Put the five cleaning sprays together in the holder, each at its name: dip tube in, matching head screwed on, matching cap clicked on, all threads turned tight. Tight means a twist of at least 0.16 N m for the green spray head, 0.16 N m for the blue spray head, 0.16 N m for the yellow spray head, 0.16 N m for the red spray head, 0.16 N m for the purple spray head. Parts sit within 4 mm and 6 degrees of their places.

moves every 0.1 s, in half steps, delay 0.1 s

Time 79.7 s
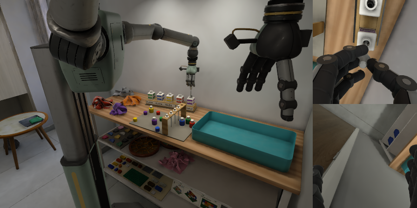C524 R561543345499600501498499600126t500425645i523574647m500574647r477574647e488456327 L564618588499600497540504592009t500511645i523496646m500485647r477494646e499519567

L497558497
L497548497
L497536497
L497526499
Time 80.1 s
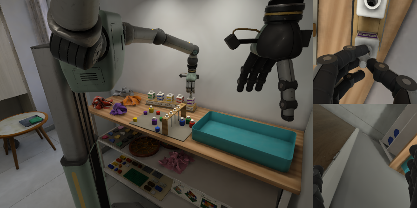C524 R561543345499600501498499600126t500425645i523574647m500574647r477574647e488456327 L564631588499600496540504592009t500511645i523496646m500485647r477494646e502527564

L499516496
L495510497
hold
L497498499
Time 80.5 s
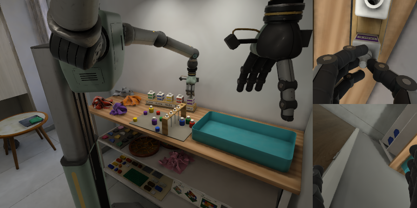C524 R561543345499600501498499600126t500425645i523574647m500574647r477574647e488456327 L564636588499600496540504592009t500511645i523496646m500485647r477494646e503530562

hold
hold
Lt500497499m500506498
Lt500499500m500502500
Lt500501500m500499500
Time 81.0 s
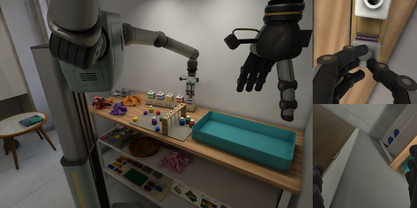C524 R561543345499600501498499600126t500425645i523574647m500574647r477574647e488456327 L564636588499600496540504592009t500512645i523496646m500485647r477494646e504530562

Li500499500r500499500
Lt500501500i500498500m500499500r500498500
Lt500501500m500499500
Lt500503500i500496500m500497500r500496500
Lt500508499i500491500m500494499r500491500
Li500489500r500490500
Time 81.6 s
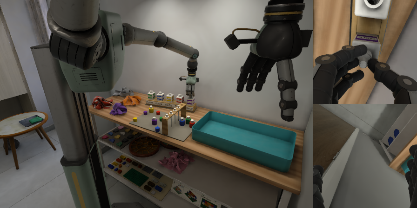C524 R561543345499600501498499600126t500425645i523574647m500574647r477574647e488456327 L564636588499600497540504592014t500514645i523493646m500482648r477492646e504530562

Lt500505500i500491501m500498500r500492501
Li500494501m500501500
hold
L497494499m500503499
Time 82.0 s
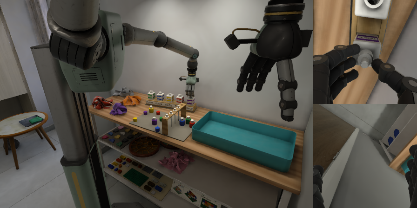C524 R561543345499600501498499600126t500425645i523574647m500574647r477574647e488456327 L564636588499600497540504592023t500520645i523483647m500479647r477483646e504530562

L497480499m500502500e503484501
L494468495
L485462480m500501500
L474464458i500499500m500499500r500498500
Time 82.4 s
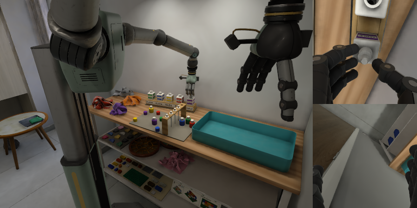C524 R561543345499600501498499600126t500425645i523574647m500574647r477574647e488457327 L564632587499600497540503592021t500520645i523482647m500481647r477483646e500525566

L461474435m500499500
L451484417
L446490410502500499500
L448494407
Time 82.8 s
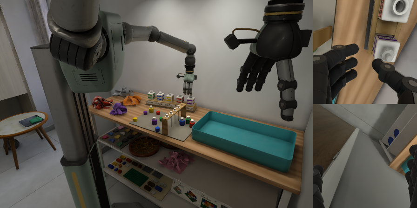C524 R561543345499600501498499600126t500425645i523574647m500574647r477574647e488457327 L557627576499600497540503592022t500520645i523482647m500481647r477481647e491521572

L447496406
L447498406500502500500
L446498408
L449498411e496498501
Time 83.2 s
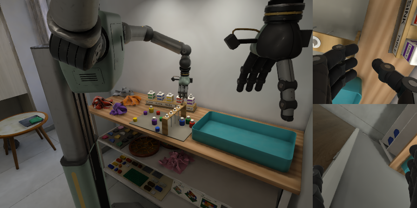C524 R561543345499600501498499600126t500425645i523574647m500574647r477574647e488457327 L546626556500600499540501591022t500520645i523481647m500481647r477481647e483521576

L454498420e504496499
L463500436499500498500
L474506458
L486510477
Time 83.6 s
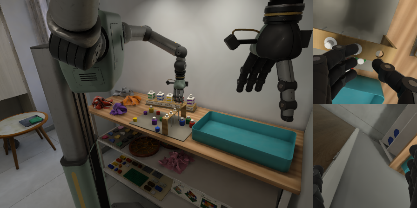C524 R561543344499600501498499600126t500425645i523574647m500574647r477574647e488457327 L535627538501600499541501591022t500520645i523481647m500481647r477481647e482521577

L493510492
hold
hold
hold
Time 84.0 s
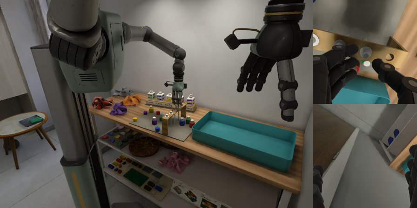C524 R561543345499600501498499600126t500425645i523574647m500574647r477574647e488457327 L535628536500600499541501591022t500520645i523481647m500481647r477481647e482522576

L498512501
L497528503501500502500
L497532503
L498526501
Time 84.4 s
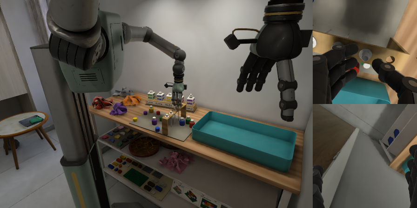C524 R561543344499600501498499600126t500425645i523574647m500574647r477574647e488457327 L534631536500600499541501591022t500520645i523481647m500481647r477481647e483523576

L497514499
hold
Lt500501500
Lt500498500i500502500m500502500r500502500
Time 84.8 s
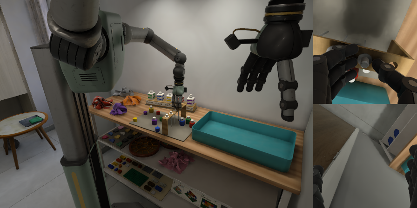C524 R561543345499600501498499600126t500425645i523574647m500574647r477574647e488457327 L534635536499600499541501591022t500520645i523481647m500481647r477481647e484524575

L498500501t500494500i500505500m500505500r500505500
Li500505500m500505500
Lt500495500i500505500m500506500r500505500
Lt500494500i500505500m500506500r500505500
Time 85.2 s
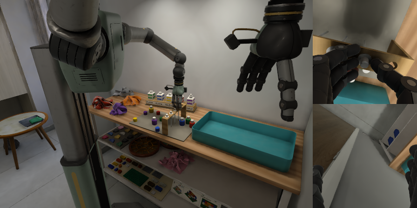C524 R561543344499600501498499600126t500425645i523574647m500574647r477574647e488457327 L534635537500600499541501591014t500516645i523485647m500485647r477485647e484524575

Lt500494500i500505500m500506500r500505500
Lt500499500i500505500m500501500r500505500
Li500506500m500501499r500505500
Li500506500r500505500
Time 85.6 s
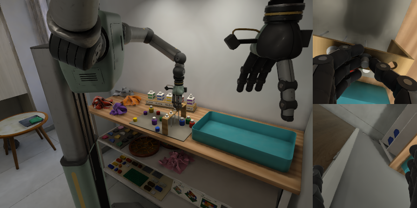C524 R561543344499600501498499600126t500425645i523574647m500574647r477574647e488457327 L534635536500600499541501591010t500514646i523491647m500487648r477490647e484524575

Lr500505500
Lt500495498i500501499m500504499r500500499
Lt500492498i500500499m500505499r500500499
Li500500499
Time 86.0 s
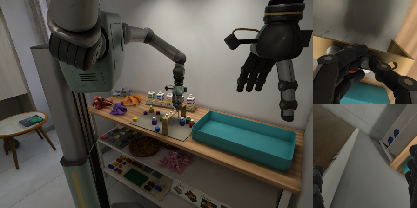C524 R561543344499600501498499600126t500425645i523574647m500574647r477574647e488457327 L534635536500600499541501591010t500514645i523495646m500486647r477494646e484524575

Lm500506498
Lm500506498r500501500
Lt500495498
hold
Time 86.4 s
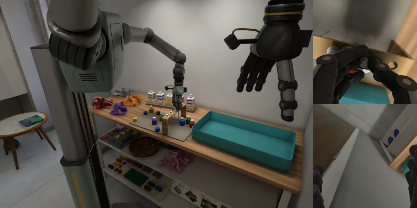C524 R561543344499600501498499600126t500425645i523574647m500574647r477574647e488457327 L534635536500600499541501591009t500512645i523495646m500486647r477494646e484524575

L497498499
L497482499
L497462499
L500434500
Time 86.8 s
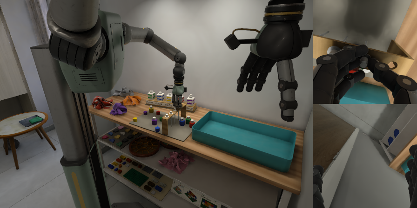C524 R561543345499600501498499600126t500425645i523574647m500574647r477574647e488457327 L534634536499600499541501591009t500512645i523495646m500486647r477494646e484524576

L500414500m500508498
L497404499
L498408501
L502428514e489474506
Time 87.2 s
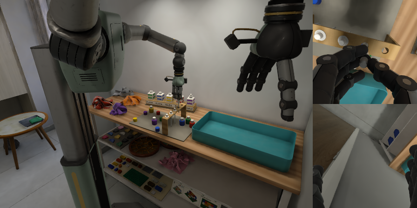C524 R561543344499600501498499600126t500425645i523574647m500574647r477574647e488457327 L534615537500600499541501591009t500512645i523495646m500486648r477494646e478518578

L504454532
L509472562
L512486591498500501500
L514494605
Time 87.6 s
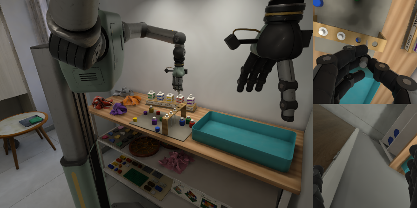C524 R561543344499600501498499600126t500425645i523574647m500574647r477574647e488456327 L536605546500600499541501591009t500512645i523495646m500486648r477494646e473515580

L513498607499500503500
L514498611499498503500
L515498607
L517498606500500500500
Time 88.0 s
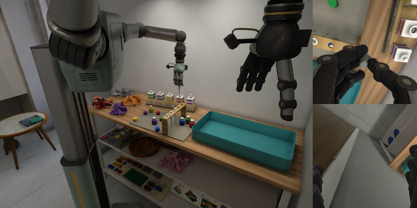C524 R561543345499600501498499600126t500425645i523574647m500574647r477574647e488456327 L539605567498600497540504592009t500512645i523495646m500486648r477494646e471515581

L516498604500500500500
L513498594e531494490
L509498581500500500500e535488491
L507500556e534490487
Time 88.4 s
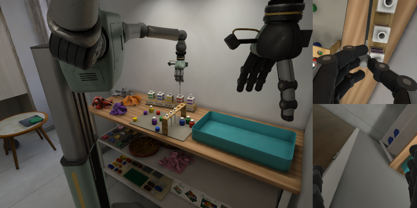C524 R561543345499600501498499600126t500425645i523574647m500574647r477574647e488457327 L543605592498600495540505592009t500512645i523495646m500486648r477494646e476514579

L503504530e524496490
L500504513
hold
hold
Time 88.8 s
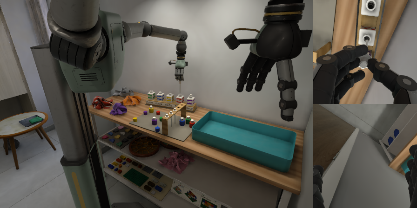C524 R561543345499600501498499600126t500425645i523574647m500574647r477574647e488457327 L544607598498600495540505591009t500512645i523495646m500486648r477494646e479514578

hold
hold
L497504497
L496510495
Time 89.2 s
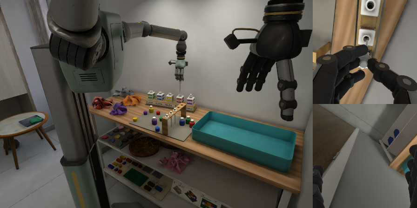C524 R561543345499600501498499600126t500425645i523574647m500574647r477574647e488457327 L544607598498600495540505592009t500512645i523495646m500486648r477494646e479514578

L496510495499500498500
L497512497
L495518497t500496499m500508497
L497524497
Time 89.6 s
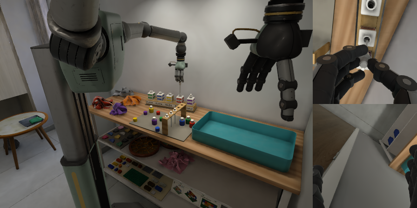C524 R561543345499600501498499600126t500425645i523574647m500574647r477574647e488457327 L544611598499600495540505592009t500512645i523495646m500486648r477494646e479515578

L499538496
L497552497
L497560499
L497562499
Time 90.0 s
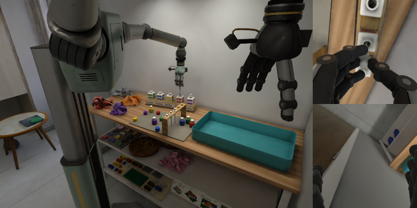C524 R561543345499600501498499600126t500425645i523574647m500574647r477574647e488457327 L544621598499600495540505592009t500513646i523495646m500486648r477494646e481519577

L497558499
L497550499
L499538496
L497526497
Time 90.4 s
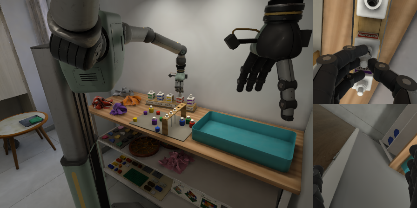C524 R561543345499600501498499600126t500425645i523574647m500574647r477574647e488457327 L544633598498600495540506592009t500513646i523495646m500486648r477494646e485524575

L497514497
L497508499
hold
hold
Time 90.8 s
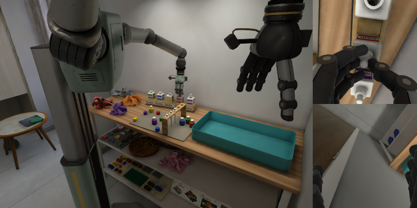C524 R561543345499600501498499600126t500425645i523574647m500574647r477574647e488457327 L544636598499600495540505592009t500513646i523495646m500486648r477494646e486525575

hold
Lt500497499m500506498
Lt500499499m500502499
Lt500501500m500499500
Li500499500r500499500
Lt500501500i500498500m500499500r500498500
Lt500501500m500499500
Lt500504500i500496500m500497500r500496500
